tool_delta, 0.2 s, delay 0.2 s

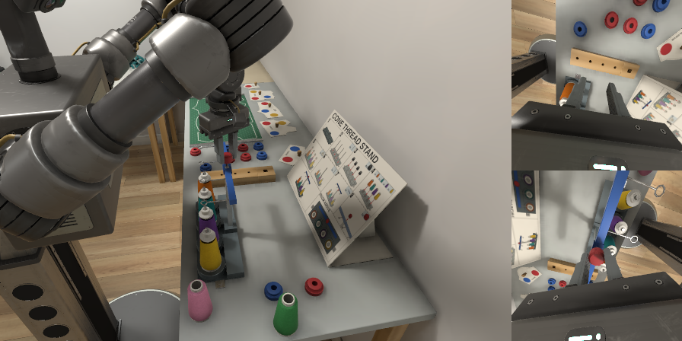R -70 398 635, 0 100 0, -76 0 -65, 27. L -100 433 907, 0 100 0, 98 0 18, 38. Base. Camera 675, 0 57 82, 100 -1 0

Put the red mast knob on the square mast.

R499500506500500500473 L500500500 B500500500
